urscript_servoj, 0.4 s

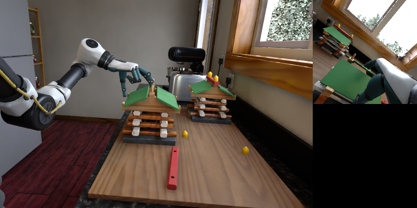R joints 34 -7 80 -67 -92 65, 541 -334 195, 10 -42 -90, 18 -88 43, 96, tips 15 -10 124, 23 102 125, 6 103 125, -10 40 66, -21 39 60. Torso joints 460. Base. Camera -210 -561 366, 94 19 -28, 21 -97 6
servoj([0.5950, -0.1241, 1.3929, -1.1709, -1.6030, 1.1298])
rq_move(0)
set_thumb([0.015, -0.010, 0.124])
set_index([0.023, 0.102, 0.125])
set_middle([0.006, 0.103, 0.125])
set_ring([-0.010, 0.040, 0.066])
set_little([-0.021, 0.039, 0.060])
set_torso([0.460])
set_base([0.000, 0.000, 0.0000])

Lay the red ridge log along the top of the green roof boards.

servoj([0.7198, -0.0574, 1.4650, -1.0302, -1.7373, 0.7892])
rq_move(104)
set_thumb([0.015, 0.012, 0.124])
set_index([0.023, 0.079, 0.125])
set_middle([0.006, 0.082, 0.125])
